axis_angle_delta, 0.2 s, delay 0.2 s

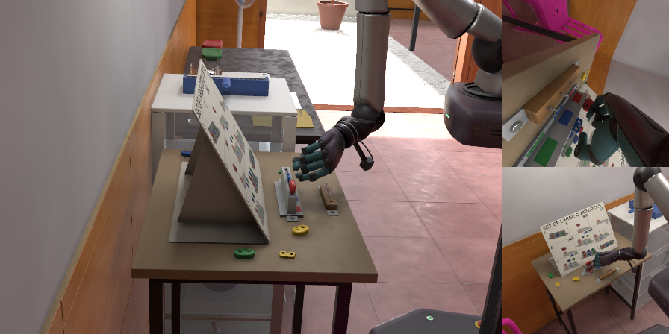R 485 229 846, 89 22 -39, -25 97 -3, 16, tips 17 25 107, 17 69 107, 6 43 74, -9 40 65, -21 39 59. Base. Camera 359 1542 1373, 15 -92 -37, -98 -18 4

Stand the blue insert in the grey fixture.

position: 0.9 0.2 0.6; rotation: 0.69 0.33 -0.65 1.2; gripper: 0.8; thumb: 0.1 0.5 0.0; index: 0.0 -0.7 0.1; middle: 0.0 0.0 0.0; ring: 0.0 0.1 0.1; little: 0.0 0.0 0.0
base: 0.0 0.0 0.0
